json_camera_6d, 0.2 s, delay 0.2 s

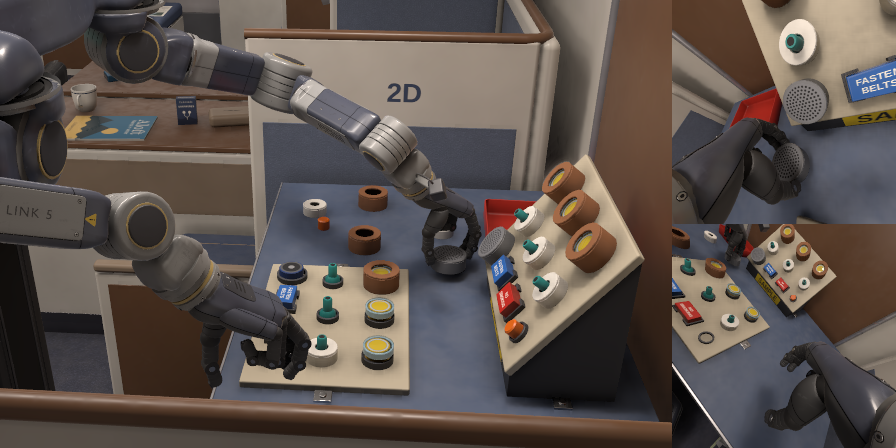R -95 165 923, -1 89 46, 96 -12 25, 68, tips 15 5 124, 24 88 126, 6 88 126, -10 40 66, -22 39 59. L 187 49 1355, 0 89 46, -90 19 -38, 52, tips 15 -13 125, 24 -80 126, 6 -80 125, -10 -40 61, -21 -40 55. Base. Camera 699, 0 -89 -46
{"right": {"position": [-0.095, 0.165, 0.923], "rotation": [-0.274, -0.442, 0.854, 0.962, -0.121, 0.246], "gripper": 0.068, "thumb": [0.015, 0.005, 0.124], "index": [0.024, 0.088, 0.126], "middle": [0.006, 0.088, 0.126], "ring": [-0.010, 0.040, 0.066], "little": [-0.022, 0.039, 0.059]}, "left": {"position": [0.187, 0.049, 1.355], "rotation": [0.429, 0.414, -0.803, -0.903, 0.193, -0.383], "gripper": 0.052, "thumb": [0.015, -0.013, 0.125], "index": [0.024, -0.080, 0.126], "middle": [0.006, -0.080, 0.125], "ring": [-0.010, -0.040, 0.061], "little": [-0.021, -0.040, 0.055]}, "base": [0.000, 0.000, 0.000]}

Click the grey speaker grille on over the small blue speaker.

{"right": {"position": [-0.096, 0.166, 0.923], "rotation": [-0.274, -0.443, 0.854, 0.962, -0.122, 0.246], "gripper": 0.068, "thumb": [0.015, 0.005, 0.124], "index": [0.023, 0.088, 0.125], "middle": [0.006, 0.089, 0.126], "ring": [-0.010, 0.040, 0.066], "little": [-0.021, 0.039, 0.060]}, "left": {"position": [0.122, 0.016, 1.329], "rotation": [0.386, 0.426, -0.819, -0.923, 0.168, -0.347], "gripper": 0.037, "thumb": [0.016, -0.029, 0.123], "index": [0.023, -0.071, 0.125], "middle": [0.006, -0.071, 0.124], "ring": [-0.010, -0.041, 0.057], "little": [-0.021, -0.041, 0.051]}, "base": [0.000, 0.000, 0.000]}
